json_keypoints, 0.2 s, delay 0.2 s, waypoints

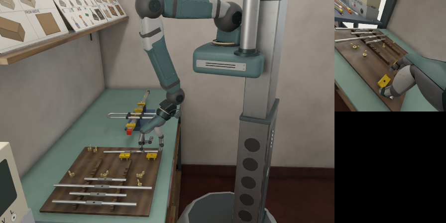R 260 315 50, -14 19 -97, 81 59 0, 35, tips 15 12 124, 15 81 126, 7 43 74. Base. Camera -258 1147 623, 43 -82 -39, -89 -46 -3
{"arm": {"points": [276.9, 291.3, 167.0, 238.0, 298.4, 50.3, 282.9, 330.9, 50.5], "thumb": [15.3, 12.0, 124.3], "index": [15.2, 81.3, 125.6], "middle": [6.6, 43.5, 73.8]}, "base": [0.0, 0.0, 0.000]}

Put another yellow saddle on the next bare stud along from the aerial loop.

{"arm": {"points": [276.1, 293.0, 146.5, 236.1, 300.2, 30.1, 281.8, 333.4, 30.2], "thumb": [15.4, 11.4, 124.3], "middle": [6.7, 43.5, 74.0]}, "base": [-0.1, 0.0, 0.000]}
